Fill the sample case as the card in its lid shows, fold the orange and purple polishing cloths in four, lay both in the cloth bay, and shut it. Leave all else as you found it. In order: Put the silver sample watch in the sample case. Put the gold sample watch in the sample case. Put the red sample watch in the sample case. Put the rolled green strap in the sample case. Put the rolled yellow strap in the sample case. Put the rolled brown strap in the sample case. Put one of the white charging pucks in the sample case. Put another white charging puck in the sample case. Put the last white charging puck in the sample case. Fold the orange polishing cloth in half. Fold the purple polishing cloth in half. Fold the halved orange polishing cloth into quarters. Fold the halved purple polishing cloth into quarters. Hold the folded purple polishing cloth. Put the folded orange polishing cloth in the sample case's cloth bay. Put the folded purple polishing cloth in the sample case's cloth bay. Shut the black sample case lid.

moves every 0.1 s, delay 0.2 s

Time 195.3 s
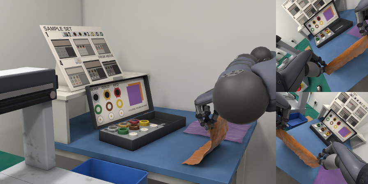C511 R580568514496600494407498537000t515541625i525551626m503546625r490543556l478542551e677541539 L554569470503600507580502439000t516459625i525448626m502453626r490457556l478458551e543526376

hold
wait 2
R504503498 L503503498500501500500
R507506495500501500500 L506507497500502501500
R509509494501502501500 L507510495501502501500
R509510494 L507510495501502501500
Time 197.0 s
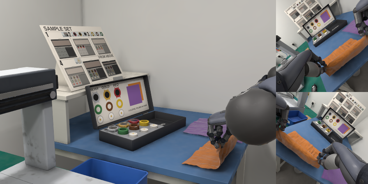C511 R590584508484599499410486541000t515541625i525551626m503546625r490543556l478542551e692553534 L562585465491598517575518436000t516459625i525448626m502453626r490457556l478458551e549536368

R491514506506500514500 L489512507509500511500
R488512508506500514500 L488510507509500511500
R487510509506500513500 L488508508508500509500
R487508509505500512500 L487507508507500508500
R487507509505500511500 L487506508507500508500
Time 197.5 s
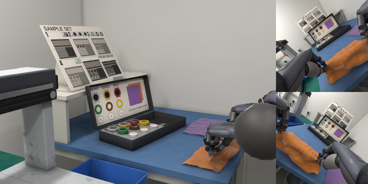C511 R585591511462592510416461538000t515541625i525551626m503546625r490543556l478542551e699560528 L557592469473591532569541441000t516459625i525448626m502453626r490457556l478458551e552541367

R487506509505500510500 L488506508507500508500
R488506508503500507500 L489506507505500506500
R489505507502500504500 L489505506
R491505507501500503500 L490504506502500502500
R492505506501500503500 L492504506
